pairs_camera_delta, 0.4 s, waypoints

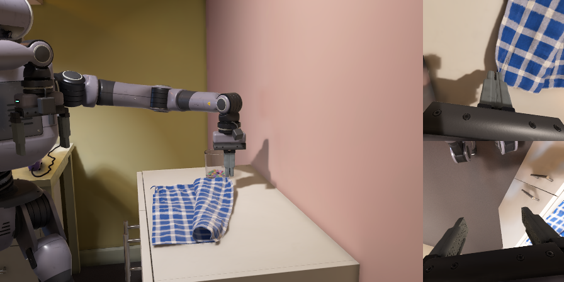R -388 12 996, 1 98 20, 70 -15 70, 94. L 54 94 1312, 1 98 19, -100 2 -5, 2. Camera 1207, -1 -98 -20

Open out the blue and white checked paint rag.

L: position x=+24 y=+19 z=+40 rotation rx=-0.2 ry=-7.1 rz=-1.5 grip=-1
